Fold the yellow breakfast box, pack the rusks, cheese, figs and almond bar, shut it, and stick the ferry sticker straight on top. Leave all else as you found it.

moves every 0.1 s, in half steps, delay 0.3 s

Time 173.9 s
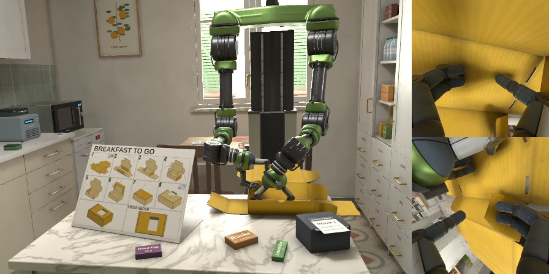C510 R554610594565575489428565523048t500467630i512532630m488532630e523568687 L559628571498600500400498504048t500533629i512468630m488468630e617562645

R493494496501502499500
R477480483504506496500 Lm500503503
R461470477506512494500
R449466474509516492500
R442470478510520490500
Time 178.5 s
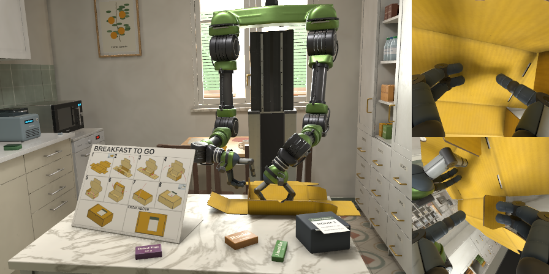C510 R539608596569571484439568541048t500467630i512532630m488532630e523568691 L560623571495600500400495505051t500534630i512464635m488467633e619563647

R495468455490470547500 L622440475504502544500
R519472453491472551500 L630454467504502547500
R553484454498480549500 L630468455504502547500
R579494455504490547500 L623478440503500545500
R598502460507496544500 L607492420501498541500
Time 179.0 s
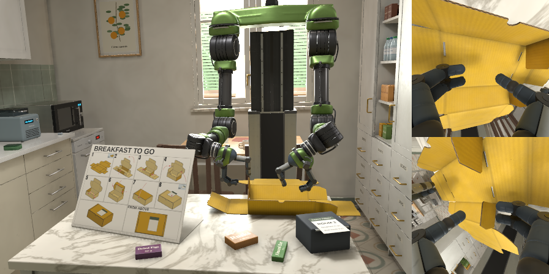C510 R533604590556582488423557528048t500467630i512532630m488532630e520567682 L578607568471596502405471507048t500533630i512468631m488468631e628564650

R605506461507500541500 L587506403501494535500
R605508461507500541500 L550522389500482528500
R603512462507500538500 L516536383500470523500
R589526468505500534500 L486550398500462517500
R572548476504500527500 L474558422499464513500
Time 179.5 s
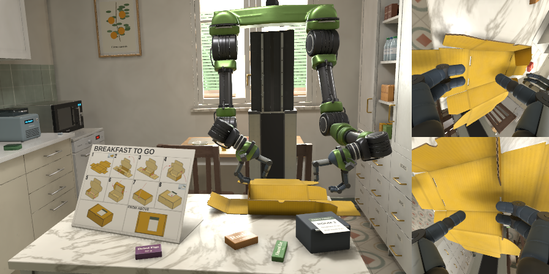C510 R547604581527596494406527521048t500467630i512532630m488532630e522566674 L601603555442582504419442506048t500533630i512468631m488468631e637560637

R544574488 L468558464499474507500
R521590496501500507500 L467552498
R506588500 L474536514
R499576501
R497560503
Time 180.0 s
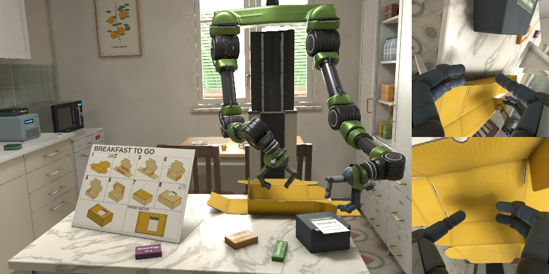C510 R564611574504600499402504522048t500467630i512532630m488532630e529563664 L600613535432573491428432490048t500533630i512468631m488468631e640551622

R497548503 L499498507
R500540503 L497490523500502500500
R500534503 L496482544501504499500
R500524503 L493474564503508500500
Ri500499501 L487468572506514500500
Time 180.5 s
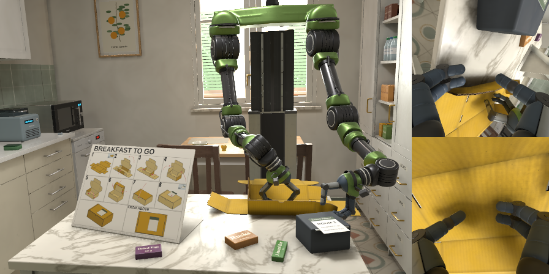C510 R565627574503600500402503522048t500467630i512532630m488532630e529563663 L597617536432573489428432488048t500533630i512468631m488468631e639552623

Rt500499501i500499502m500500502 L474468571507516501500
L459470566510516501500
Ri500499503m500500503 L443476556513508499500
L428482546517496494500
Rm500500504 L422490543518484490500m500503499
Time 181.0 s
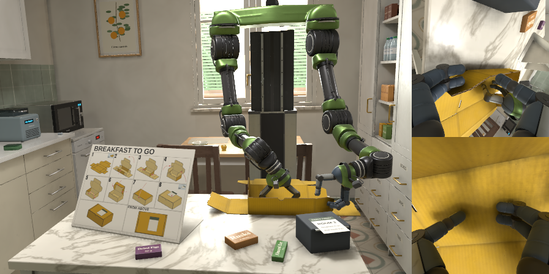C510 R565629574503600499402504522048t500467629i512533629m488532629e529563662 L595612548432573495427432491048t500533630i512468631m488467631e637558634

Rt500499502i500499504 L421498539520476489500
Rm500500504 L422508518521468487500
Rt500499502m500500504 L424516491520466489500m500501500
Ri500500504 L434522470517472492500m500499500
Rm500501504 L448524459511480494500i500502500
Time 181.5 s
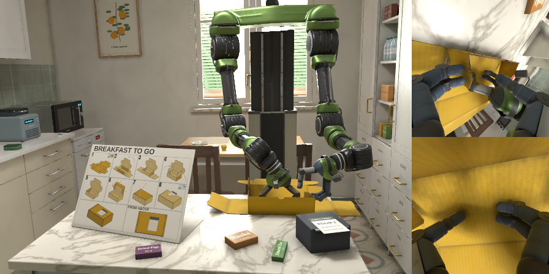C510 R565629574503600499402503522048t500467629i512532629m488532629e529563662 L582609558436577501424437482048t500533630i512467631m488468630e632563646

L468518467507488496500
L486510483
Rt500499501m500502504 L506496506497500500500
L523486523494508503500
Ri500501504 L539480534490516507500
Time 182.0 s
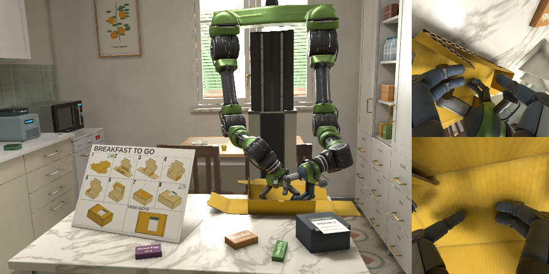C510 R564628574503600499402503522048t500467630i512532630m488531630e529563662 L569613554441581499426445462048t500533630i512468631m488468630e628563645

L554478534487522510500
Rm500503504 L559482520486524511500
L559486500484526510500
Ri500502503 L552492485486524508500
L547498476489520508500i500499500
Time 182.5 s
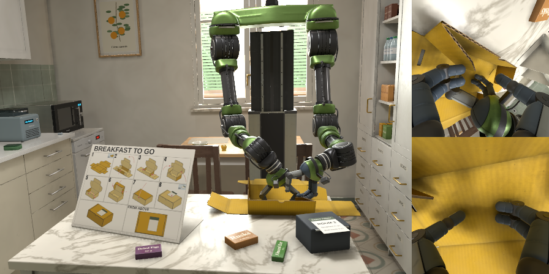C510 R564628574503600499402503522048t500467630i512532630m488531630e529563662 L574611558439579499425442468048t500533630i512469631m488468630e630564649

L544500479489518508500
Rm500503504 L543500483490518507500
L543502486491514506500
Rm500504504 L540502489494510503500
L530502490
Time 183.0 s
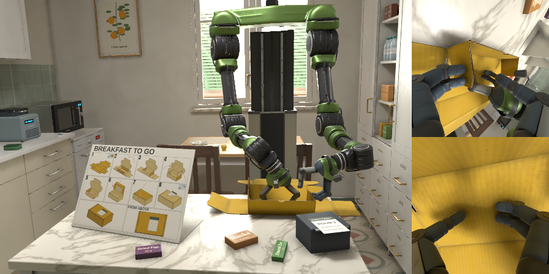C510 R565628574503600499402503522048t500467630i512532630m488532630e529563662 L585609557434575501426435486048t500533630i512468631m488468630e633562643

hold
L506502497500502500500
hold
hold
Rt500498501
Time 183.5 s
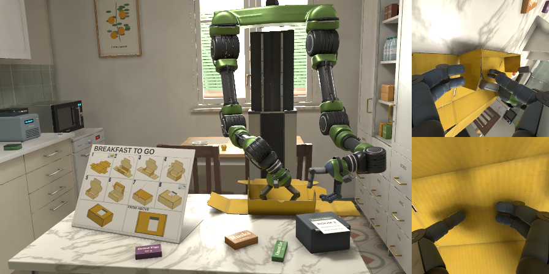C510 R565628574502600499402503522048t500467630i512532630m488532630e529563662 L592609555432573503427432494048t500533630i512468631m488468630e636560637

Rt500498500i500502503m500504504 L507498510499502499500
L520494528497504497500
Rt500497500 L541488555494510494500
L560482584492514494500
Rt500498501 L572482601497506497500
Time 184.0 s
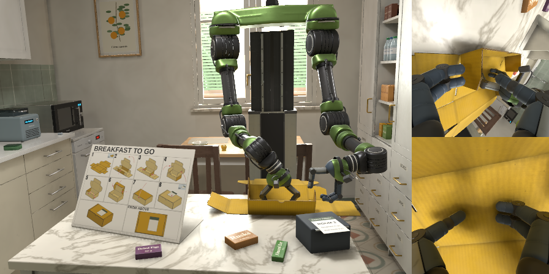C510 R565628574502600499402503522048t500467629i512532630m488532630e529563662 L592609555432573503427432495048t500533630i512468631m488468630e636560637

L573490608511490506500
Rm500505504 L567498602527470513500
Rt500499501i500502504 L562504597537458520500
L557506589541452524500
L555508587542448526500
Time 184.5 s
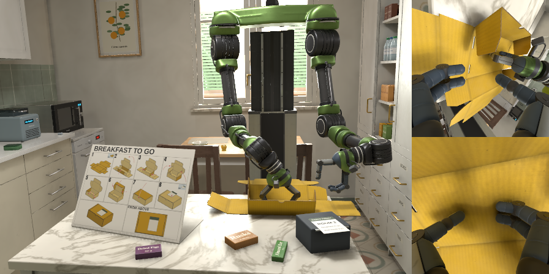C510 R565628574502600499402502522049t500466629i512532630m488532630e529563662 L605606573433574504426433496048t500533630i512468631m488468630e637565652

Rt500499501 L546524581539452523500
L531552577532460519500
L502572562524472513500
L471578545
L448562527
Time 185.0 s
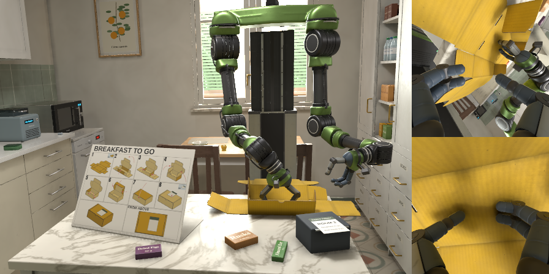C510 R565628574502600499402502522049t500466629i512533630m488532630e529563662 L617608591422562498446429455048t500533630i512468631m488468630e633568674

L435536514
Rt500500501 L439506498497504497500
Rm500504505 L455480483494508494500
L468466462486516491500
L478460440482524487500
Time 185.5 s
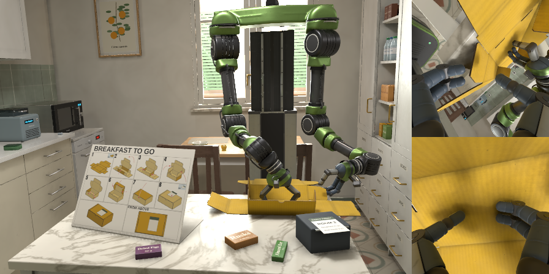C510 R565628574502600499402502522049t500467630i512533630m488532630e529563662 L610620599419559495453431444048t500533630i512468630m488468630e629567682

L473458436477530486500
L458456446475536483500i500501500
L441458466475538483500
Rm500504504 L425464487473538484500i500502500
L418476502476534487500i500503499
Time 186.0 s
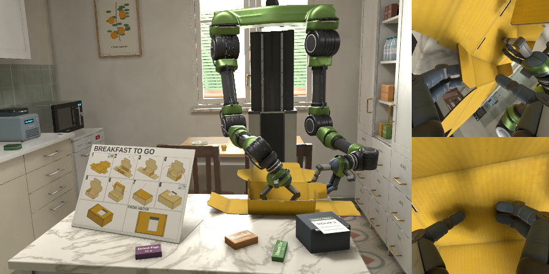C510 R565628574502600499402502522049t500467630i512533631m488532631e529563662 L603613590424565500441430459049t500533630i512467631m488468630e631568678

Ri500501503 L415492519479532490500
L419508529482530490500i500501500
Rt500500499 L425522538483530491500m500503500
L436534541484526493500
L450542541489520497500
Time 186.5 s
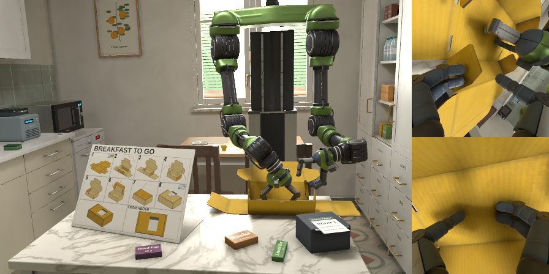C510 R565628574502600499402502522049t500467630i512533631m488532631e530563662 L588608589432573506427433488049t500533630i512469630m488466630e633568673

Ri500501503 L467540532493512499500
L483526520
L497506503500500500500m500500501
L510486487501496501500
Rt500500501 L523472475506490503500
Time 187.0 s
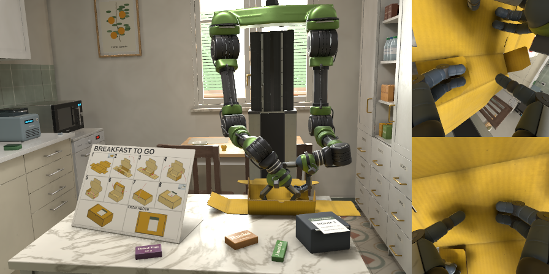C510 R565628574502600499402502522048t500467629i512532630m488532630e530562662 L577615597436577510424436506047t500533630i512468631m488469630e633568675

Rm500505504 L537464466510486504500
L547464465511482506500m500499500
L553472468513480507500
L552482473513480507500
L551490480513480504500
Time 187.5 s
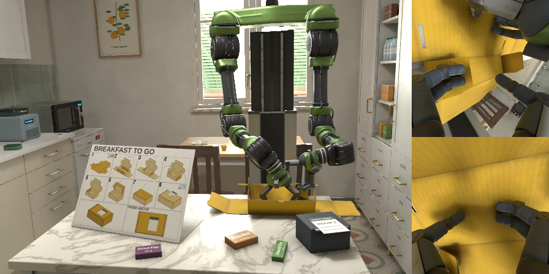C510 R565628574502600499402502522048t500467629i512532630m488532630e530562662 L581611594435575509424434500047t500533630i512468631m488469631e633568674

L545496486510482504500
L541500490508486503500
L540504492508488503500
L541508493
L540506492507494504500
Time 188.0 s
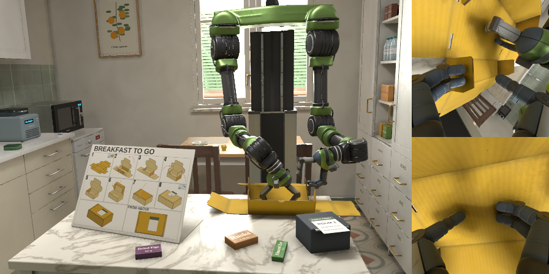C510 R565628574502600499402502522048t500467629i512532630m488532630e530563662 L591608589431572505428432484047t500533630i512468631m488468631e633568673

L534502489508496509500
L528496486515496518500
L526496489527492530500
L525498494537490540500
L524500499541488544500
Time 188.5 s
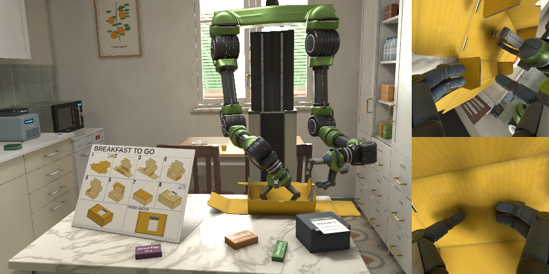C510 R565628574502600499402502522048t500467629i512532630m488532630e530563662 L599608588428569506432430477047t500533630i512468631m488468631e633568672

L524500502544486547500
L523500503544486547500
L520502503541488541500
L516502501534490534500
Rt500499501 L511500500523492523500
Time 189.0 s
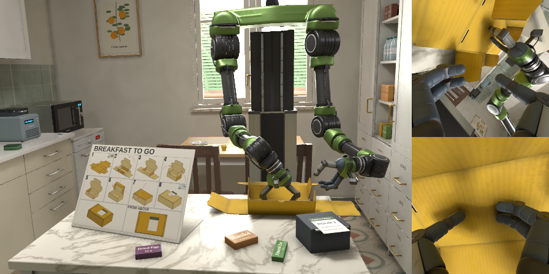C510 R565628574502600499402502522048t500467629i512533630m488532630e529563662 L604607587411542514456423453047t500533630i512468631m488468631e636567665

L506500500513496513500
hold
hold
hold
hold
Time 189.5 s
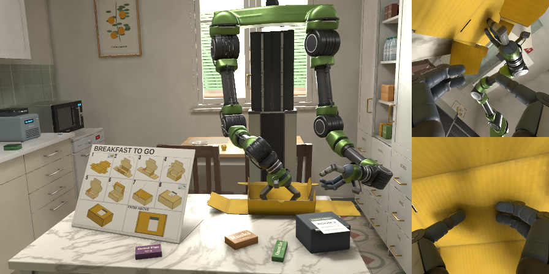C510 R565628574502600499402502522048t500467630i512533630m488532630e529563662 L606606588403521515474427436047t500533630i512468631m488468631e638567661

hold
L499502499
L497502497
hold
hold
Rt500498500
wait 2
Rm500505505 Lt500503502i500496502m500497502
Rt500499501 Lt500520509i500480509m500480509
Lt500544509i500454509m500454509
Lt500558499i500440498m500439498
Lt500548490i500449488m500449488
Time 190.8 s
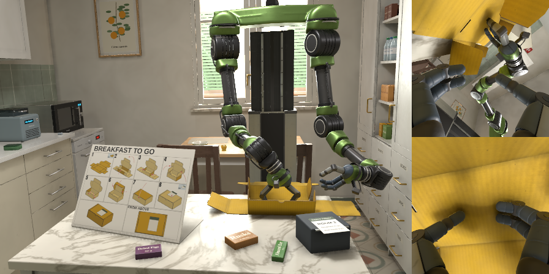C510 R565628574502600499402502522049t500466629i512532630m488532630e530563662 L606607588403521515474427436049t500534630i512468631m488468631e638567661

Ri500500503 Lt500527489
Lt500513492
Lt500506496
Rt500500501
L493502499
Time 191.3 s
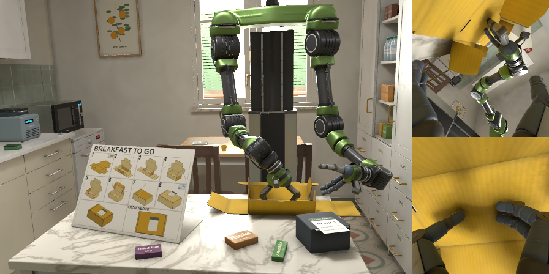C510 R565628574502600499402502522049t500466629i512532630m488532630e529563662 L606607588403521515474427436126t500597631i512401631m488401631e638567661

L479502501
L467502504
L458500505
L453500507
L453500507
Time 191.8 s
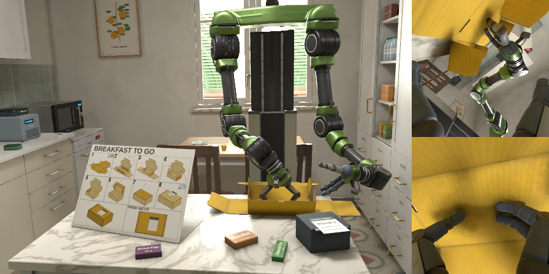C510 R565628574502600499402502522049t500467630i512533631m488532631e529563662 L605607588403521515474427436126t500603627i512399629m488398629e637567661

L453500507
L453502507
L453502507
L455502505
L467502496504492499500
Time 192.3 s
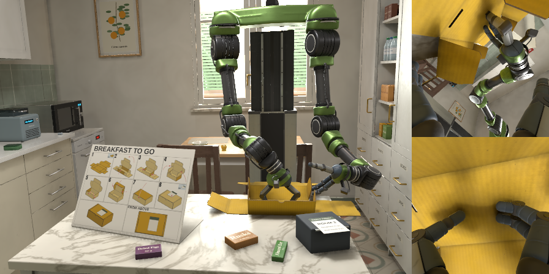C510 R565628574502600499402502522049t500467630i512532631m488532631e529563662 L595607589403521515474427436126t500603627i512399629m488398629e635567665

L486502483513478493500
Rt500500499 L504502470521464487500
Rt500500499 L516504462527456482500
Rt500500499 L523506461530450482500
Rt500500501 L526508461531448480500
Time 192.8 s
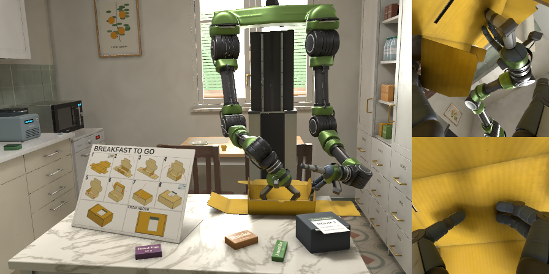C510 R565628574502600499402502522049t500467630i512533631m488532631e529563662 L589607589403523510477430432126t500603627i512399629m488398629e633567669

Rt500500501 L526510461533448479500
L527514459535450479500
L523516458537458480500
L514522452540470483500
L506528449542484492500
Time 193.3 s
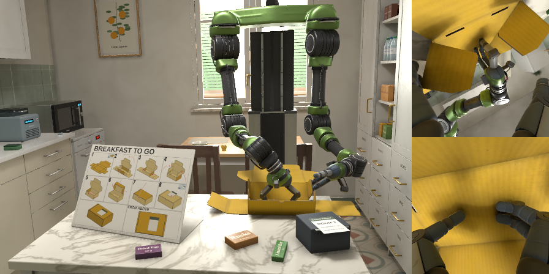C510 R565628574502600499402502522048t500467629i512532631m488532631e530562662 L594609580408537485494449414126t500603627i512399629m488398628e631567682

Rm500505504 L499532448545496500500
L492534455542508506500
L482530467537518506500
L475524480527526504500
L470516490520530503500
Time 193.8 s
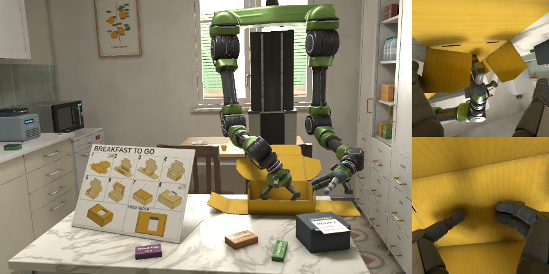C510 R565628574502600499402502522048t500467630i512532631m488532630e530562662 L596614571414548485504477403126t500603627i512399629m488397628e632567680

L475510497513526501500
L484506499m500501501
Rm500505504 L492504500503508500500
hold
hold
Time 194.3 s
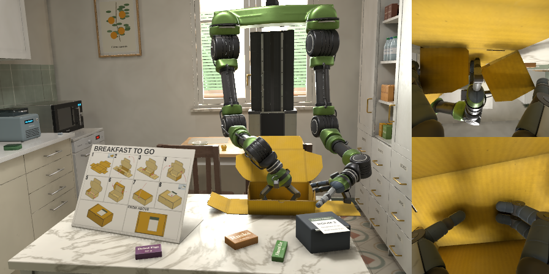C510 R565628574502600499402502522048t500467630i512532631m488532630e530563662 L591618569412546508488494401126t500603627i512399629m488397628e634567663

Lm500502502
Lt500495503i500505503
Lt500494504i500506504
Lt500500499i500506504m500502502
Lt500500501i500502502m500506505
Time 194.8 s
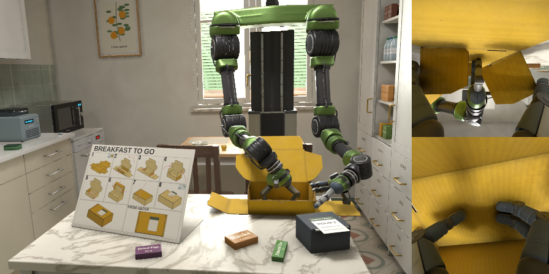C510 R565628574502600499402502522048t500467630i512532631m488532630e530563662 L591618569412546511485495401126t500603627i512399629m488396627e634567661

L499500501499502499500i500502502
Lt500496503i500505503m500507505
L499500501
L499500501500502500500t500497502m500504503
Ri500499502 L499500501
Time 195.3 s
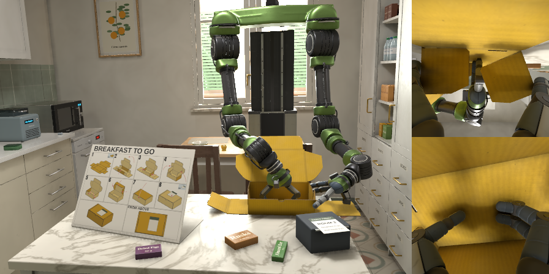C510 R565628574502600499402502522048t500467630i512532631m488532630e530563662 L591618569412547511484495401126t500600629i512402632m488398629e634567661

L499500501t500498501i500503502m500503502
L500500503500502500500
hold
L500500503500502500500t500497502i500504503
L500500503500502500500m500502501
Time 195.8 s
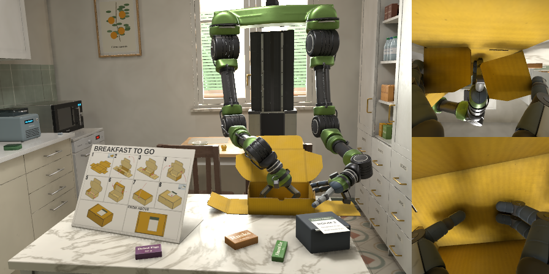C510 R565628574502600499402502522048t500467630i512533630m488532630e530563662 L591618570412547512483494402126t500597631i512405633m488402631e634567661

Lt500497502i500504502
L500500503500504500500m500502501
Lt500497502i500504502m500502501
L500500503t500496502i500504502m500503501
Lm500503501
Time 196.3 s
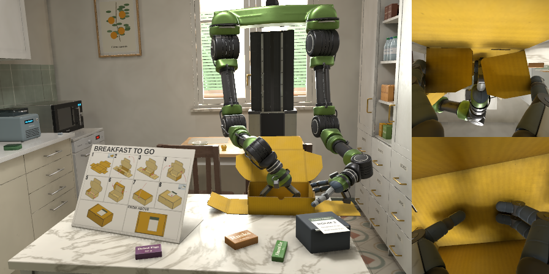C510 R565628574502600499402502522048t500467630i512532630m488532630e529563662 L591618570412547513482494402126t500595632i512407635m488404632e634567662

L500500503500504500500t500495503i500505503m500502501
Ri500499503 Li500505503m500501501
L499500501t500496503i500505503
L499500501m500502501
L499500504501504499500i500503502m500504503
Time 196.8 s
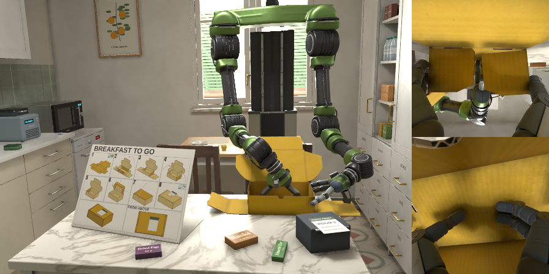C510 R565628574502600499402502522048t500467630i512532630m488532630e529563662 L592618571413547514481494402126t500592634i512410636m488407634e634567662

Lt500499501m500505503
Rm500505505 Lt500498501
Lm500504503
Lt500497502m500504502
Lm500504502
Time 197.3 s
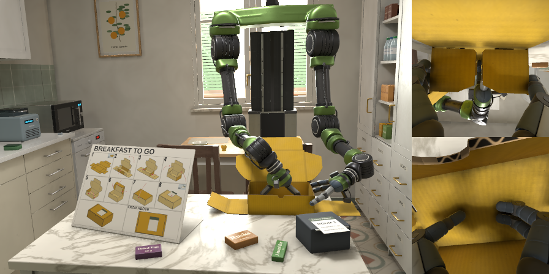C510 R565628574502600499402502522048t500467630i512533630m488532630e529563662 L592618572413547516479494402126t500591635i512412637m488410636e634567662

Lm500505503
hold
Lt500497502i500502501m500505503
Lt500496502i500505503m500506503
Lm500506503
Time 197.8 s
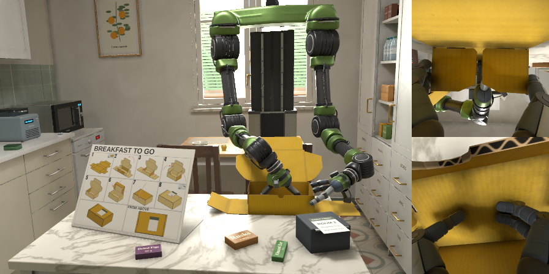C510 R565628574502600499402502522048t500467630i512532630m488532630e530563662 L592618572413547516479494402126t500590636i512413638m488411637e634567662

Lt500496502i500505503m500506503
Li500505503
hold
Li500505503m500503502
Li500506503
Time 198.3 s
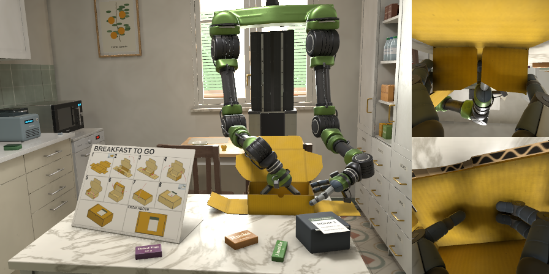C510 R565628574502600499402502522048t500467630i512532631m488532630e530563662 L592617572413547516479494402126t500587637i512415639m488414639e634567662

hold
Ri500498502 Li500507503m500504502
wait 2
Rt500490512i500508514m500516515 L496504499
R497522506t500480518i500513519m500522519 L496506499i500507504
R497516506t500476516i500522518m500527517 Lt500497502
R493520507t500482509 Lm500502501
R490520507t500490502i500524505m500528504
R484512507t500499499i500526502m500531501
